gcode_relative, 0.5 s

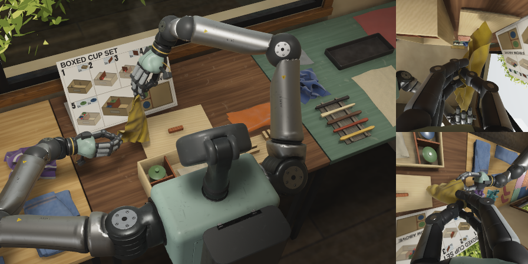R 540 27 357, -13 51 -85, -11 84 53, 0, tips 0 -5 144, 23 -3 145, 0 11 150, -23 -3 145. L 517 127 172, 0 -96 -27, 100 0 1, 0, tips 0 6 145, 23 4 145, 0 -8 149, -23 0 145. Base. Camera -525 382 1554, 55 -30 -78, -42 -91 5

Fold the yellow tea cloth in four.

T1 G91 G1 X0.6 Y-0.4 Z-8.7 A0.2 B-1.0 C-0.2 S0.0
T2 G91 G1 X4.5 Y36.5 Z34.5 A10.3 B0.3 C-0.2 S0.0
